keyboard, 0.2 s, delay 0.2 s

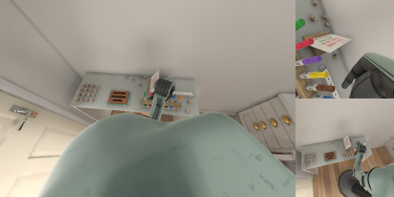R 159 583 356, 50 86 -5, -8 11 99, 18, tips 19 29 149, 20 79 150, 8 52 89, -13 49 79. Base. Head -33 62. Camera 775, 0 88 47, 100 0 0

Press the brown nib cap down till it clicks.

> d1 r3 s2 i2 q5 j2 x8 thumb 1 5 -1 index 0 -1 0 middle -1 0 0
